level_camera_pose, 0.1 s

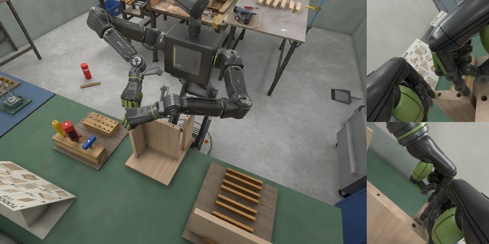R -168 680 599, 3 91 -40, -16 -39 -90, 0, tips 21 44 80, 18 45 124, 6 44 75, -10 40 66, -22 39 60. L -184 680 535, -40 92 2, 91 39 12, 0, tips 21 -44 80, 17 -48 124, 6 -43 74, -9 -40 66, -22 -39 60. Base. Camera 1778, 4 77 64, 100 -6 0
R458670400503591460484461410000t500500500i500500500m500500500r500500500l500500500 L454670384460592502591539512000t500500500i500500500m500500500r500500500l500500500 B500500500

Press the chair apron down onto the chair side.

R458663400503592461484462409000i501494497 L454666384461592502592538512000i501504499m501500500
